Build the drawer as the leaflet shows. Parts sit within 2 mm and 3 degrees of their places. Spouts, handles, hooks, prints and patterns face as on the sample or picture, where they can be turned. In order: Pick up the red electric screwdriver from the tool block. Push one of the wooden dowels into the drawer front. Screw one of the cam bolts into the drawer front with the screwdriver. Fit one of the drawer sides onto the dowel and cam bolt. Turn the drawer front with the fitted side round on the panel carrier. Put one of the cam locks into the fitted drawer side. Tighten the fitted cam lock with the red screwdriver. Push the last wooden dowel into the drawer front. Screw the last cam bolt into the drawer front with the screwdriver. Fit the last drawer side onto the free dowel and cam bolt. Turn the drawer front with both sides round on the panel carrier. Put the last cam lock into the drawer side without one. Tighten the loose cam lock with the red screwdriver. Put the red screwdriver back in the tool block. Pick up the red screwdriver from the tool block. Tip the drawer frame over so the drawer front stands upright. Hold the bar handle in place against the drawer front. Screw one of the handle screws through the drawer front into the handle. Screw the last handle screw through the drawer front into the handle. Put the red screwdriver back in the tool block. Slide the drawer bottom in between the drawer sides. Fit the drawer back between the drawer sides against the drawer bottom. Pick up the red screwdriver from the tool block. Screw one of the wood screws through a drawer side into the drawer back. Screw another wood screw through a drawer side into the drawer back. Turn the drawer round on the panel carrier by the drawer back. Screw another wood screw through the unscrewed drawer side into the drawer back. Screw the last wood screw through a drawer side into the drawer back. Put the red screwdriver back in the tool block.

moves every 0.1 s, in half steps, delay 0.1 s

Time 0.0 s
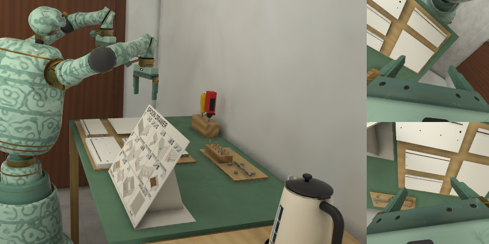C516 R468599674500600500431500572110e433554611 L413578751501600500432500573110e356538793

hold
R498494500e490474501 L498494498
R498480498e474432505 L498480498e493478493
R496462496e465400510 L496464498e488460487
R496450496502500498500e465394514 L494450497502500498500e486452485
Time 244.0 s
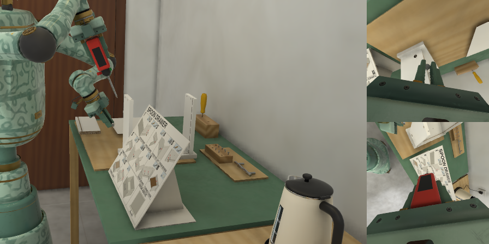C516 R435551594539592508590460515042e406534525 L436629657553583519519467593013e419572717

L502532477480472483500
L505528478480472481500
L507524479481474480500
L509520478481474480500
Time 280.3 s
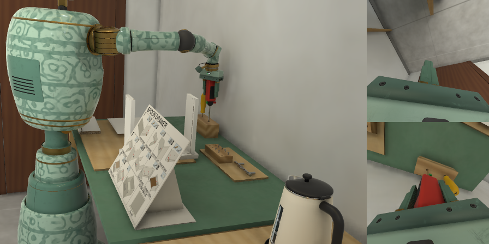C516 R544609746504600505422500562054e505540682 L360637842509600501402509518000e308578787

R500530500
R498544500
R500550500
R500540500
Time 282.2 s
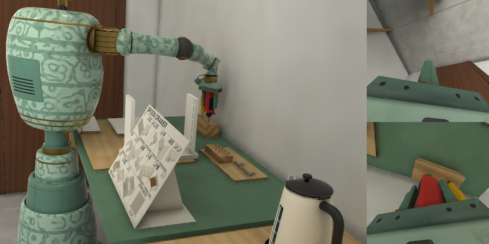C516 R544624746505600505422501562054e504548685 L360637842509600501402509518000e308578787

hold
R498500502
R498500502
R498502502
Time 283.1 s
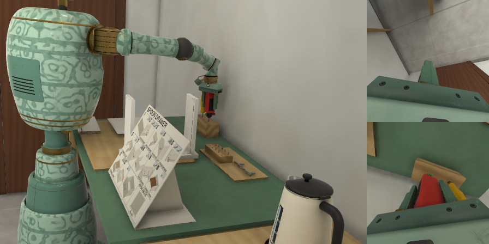C516 R544625746504600505422501562054e504548686 L360637842509600501402509518000e308578787

hold
hold
R498498502502500500515
hold
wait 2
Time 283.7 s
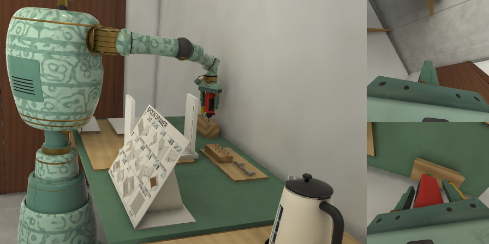C516 R544624747504600505422500562069e504548685 L360637842509600501402509518000e307578787

hold
R500500498
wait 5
R500502500
hold
hold
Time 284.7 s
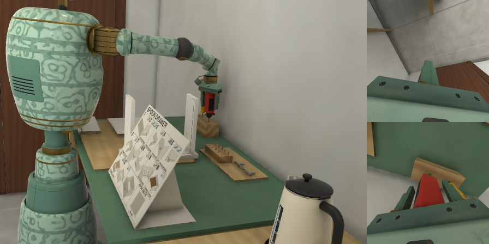C516 R544625746504600505422500562069e504548685 L360637842509600501402509518000e308578787

R500500500500492500500
R500498500500484500500
R500498500498478500500
R500498500498472500500
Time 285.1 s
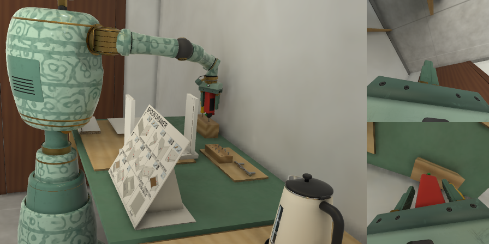C516 R544625746504600505418500558069e504548685 L360637842509600501402509518000e308578787

R500498500498466500500
R500500500498464500500
R500500500496462502500
R500498500496462502500
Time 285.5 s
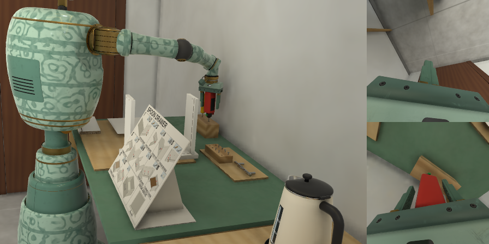C516 R544624747503600505407501537069e504550686 L360637842509600501402509518000e308578787

R500498500498464500500
R500500500498464500500
R500500500498462500500
R500498500496462500500
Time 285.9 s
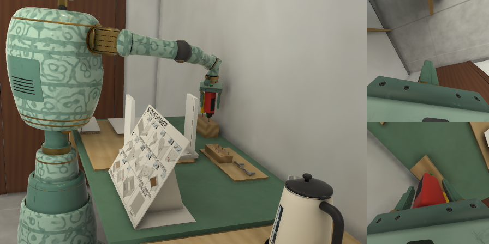C516 R544624747501600503400501510069e503551688 L360637842509600501402509518000e308578787

R500498500496464500500
R500498500498466502500
R500500498498470502500
R500500498498476500500
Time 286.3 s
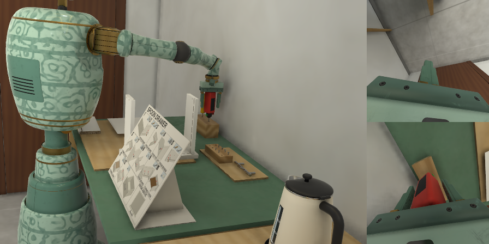C516 R545624747500600501402500482069e501553690 L360637842509600501402509518000e308578787

R500502498498484500500
R500502500500490500500
hold
hold
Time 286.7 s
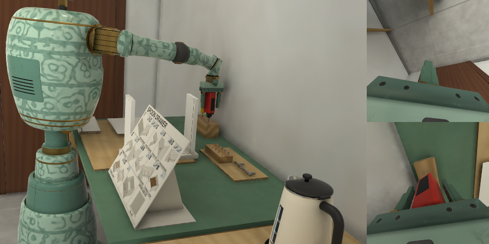C516 R545625747500600500405500468069e501553691 L360637842509600501402509518000e308578787

hold
R500496500500500500503
R500494502502500500500
hold
R498496500500498500500
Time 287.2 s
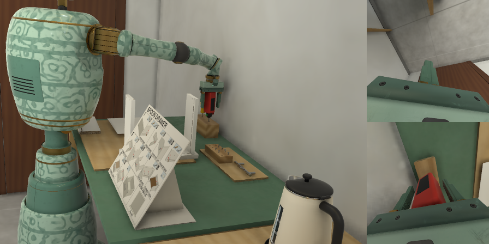C516 R545624747500600500405500468072e501553691 L360637842509600501402509518000e308578787

R498498498500486500500
R498498498500474498500e504492492
R498500496502468498500
R498498496502466498500
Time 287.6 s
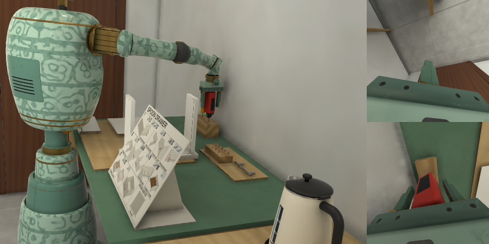C516 R544624747501600501410501456072e502552689 L360637842509600501402509518000e307578787

R498498496500464498500
R498500498500466498500
R498500498500478498500
hold
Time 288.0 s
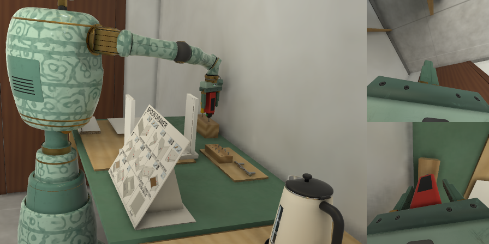C516 R544624746502600502424503435072e503552687 L360637842509600501402509518000e307578787

hold
hold
R500500500500500500500
R500502500
R498502498500498500500
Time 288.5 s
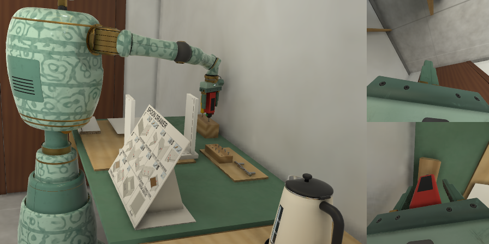C516 R544624746502600502425503434072e503552687 L360637842509600501402509518000e307578787

hold
hold
hold
R500500500500500500460
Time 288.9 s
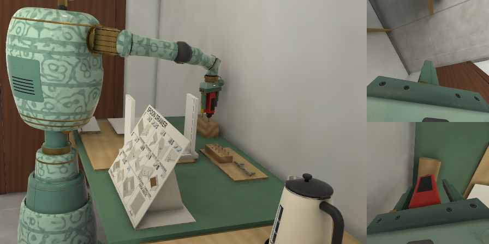C516 R544624746502600502425503434072e503552687 L360637842509600501402509518000e307578787

R500500500500500500460
R500498500500500500460
R500498498500500500490
R500498498500500500490
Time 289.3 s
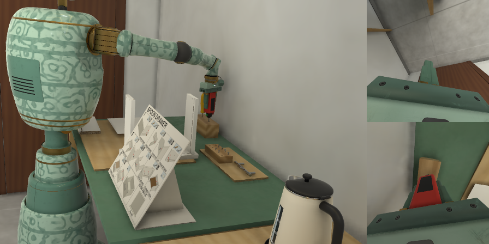C516 R544624746502600502425503434042e503552687 L360637842509600501402509518000e307578787

R500498500500500500490
hold
hold
hold
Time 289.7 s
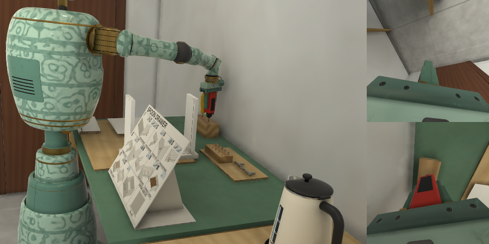C516 R544624746502600502425502434042e503553688 L360637842509600501402509518000e307578787

hold
hold
hold
R498496500
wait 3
R498478500 L497484488500506500500
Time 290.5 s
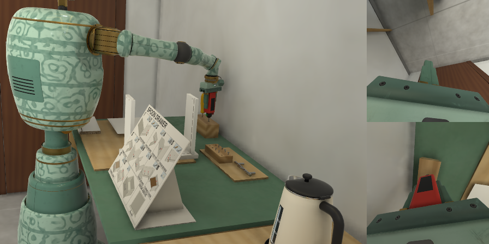C516 R544624746502600501425502434042e503552688 L360637842509600501402509518000e307578787

R498458498 L497470476502514500500
R498440498 L494456464504520500500
R498430498 L494446456502524500500
R494420498e507456482 L494436450502526500500
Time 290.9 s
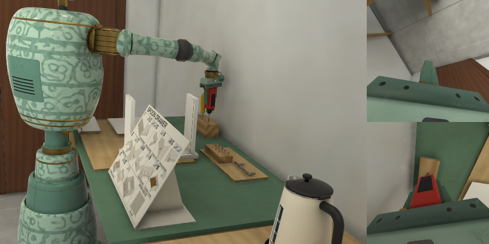C516 R544617746502600502425503434042e504549685 L360632837509600502404508527000e302576786

R488416497e507452480 L495432446502528500500
R466418498502496500500e509452470 L492438450502528500500
R448426500502494500500e510460466 L494448458502524502500
R444438499500494500500 L496458468502518500500
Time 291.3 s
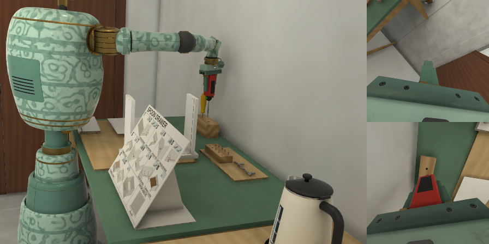C516 R541601746502600502426503433042e506539681 L359618827509600503411507546000e294570785

R452450500500494500500 L497470478500512500500
R462462500 L499484488
R472472501
R484486499500498502500
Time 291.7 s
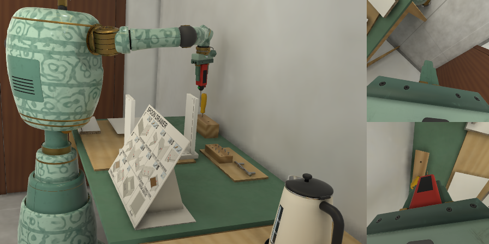C516 R530589746503600503429504430042e507533675 L358612821509600503416506554000e291567785

hold
hold
hold
hold
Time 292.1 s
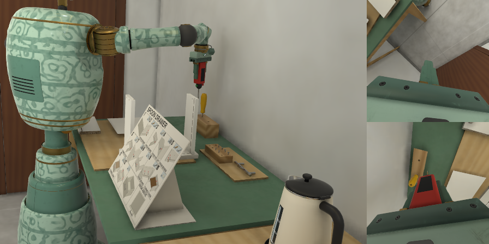C516 R528588746502600503429504429042e507533675 L358612822509600503416506554000e291567785

B497497494
B492492484
B485486472
B479480461
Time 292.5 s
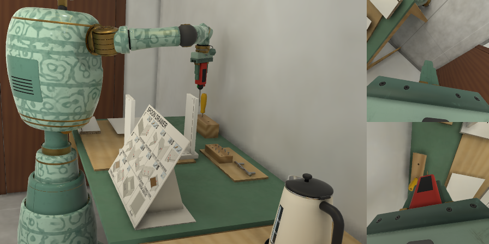C516 R532588735502600502426503433042e507533664 L365612818509600502418506558000e297567784

B474476452
R500496496 B470473445
B467470439
B465468434
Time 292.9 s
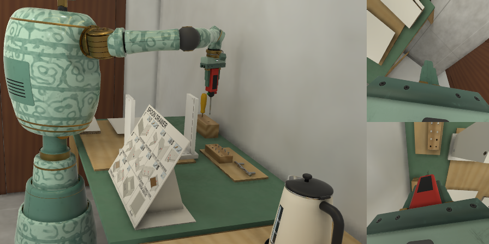C516 R541588698502600503418503443042e507533637 L387612803509600501427506568000e312567780

B463467432
B462466431
B464467434
B466469438
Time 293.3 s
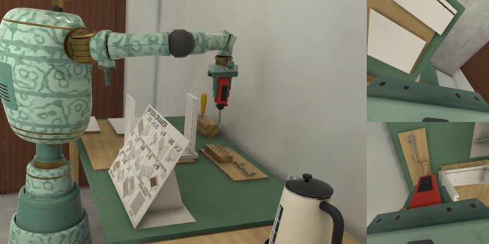C516 R545588636503600502407504463042e496533579 L418612773509600499444506583000e342567766

B470473444
B474477452
B479481461
B485485471
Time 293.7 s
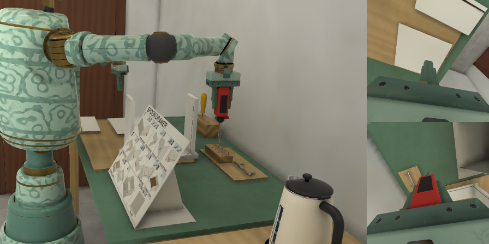C516 R539588595503600502403504477042e483533547 L434612750509600498457506590000e358567755

B491491483
B497496493
B500494491
B500486480
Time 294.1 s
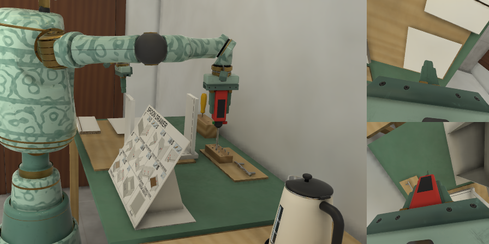C516 R537588587503600502402504481042e479533540 L438612744509600498460506592000e361567752

B498476467
B496466455
B495459445
B495455438
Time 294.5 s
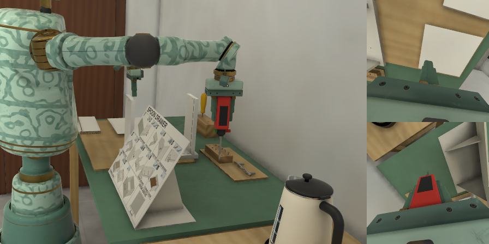C516 R536588552504600501400504494042e472533513 L458612721508600496473506596000e384567738

B494451432
B494449430
B493448429
B493449430
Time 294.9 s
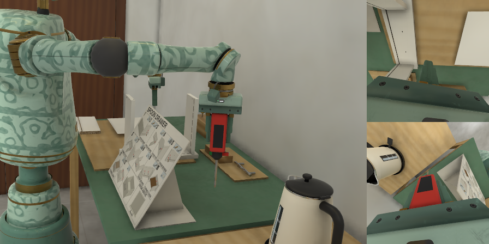C516 R527588505504600500401504512042e460533483 L481612685507600495491506599000e407567719

B494453435
R498494503498500499500 B496458442
B496464450
B497472461
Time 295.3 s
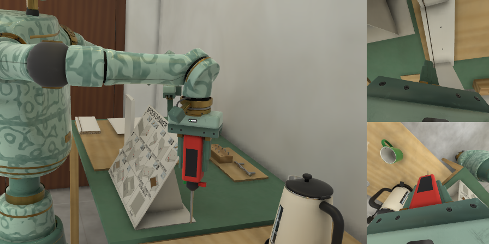C516 R508588458504600499405504530042e437533448 L497612644506600494509506599000e432567690

B498480473
B500490487
hold
hold
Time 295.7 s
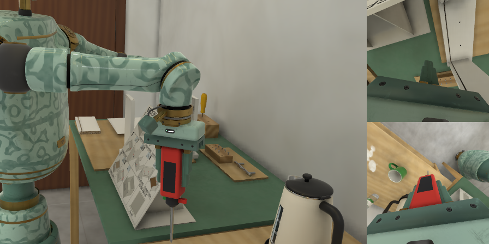C516 R500588442504600499407504537042e426533434 L501612629506600494516505599000e441567676

hold
hold
hold
hold
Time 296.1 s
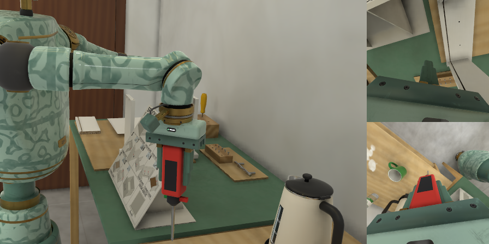C516 R500588443504600499407504537042e426533434 L501612629506600493516506599000e441567676

hold
E502500
E513500
E533501
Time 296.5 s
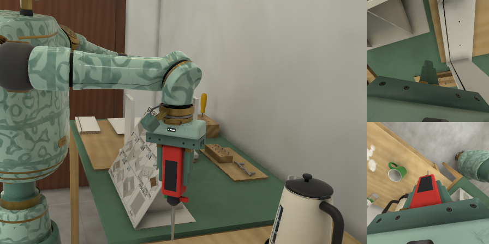C516 R500588443504600499407504537042e426533434 L501612629506600493516506599000e441567676

E559502
E587504
E612505
E635506
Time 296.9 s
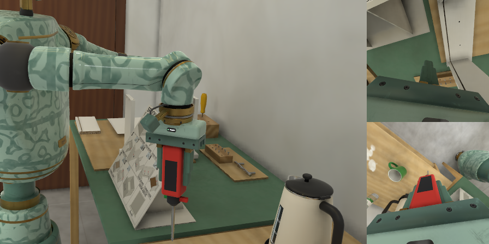C516 R500588443504600499407504537042e426533434 L501612629506600493516506599000e441567676

E653507
E667508
E674508
E676508
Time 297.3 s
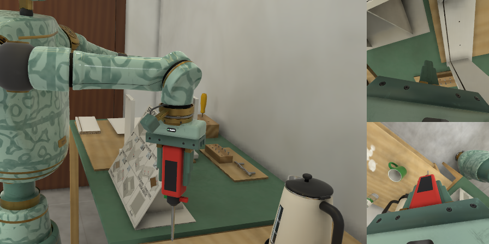C516 R500588443504600499407504537042e426533434 L501612629506600493516506599000e441567676

E672507
E663507
E649506
E631506
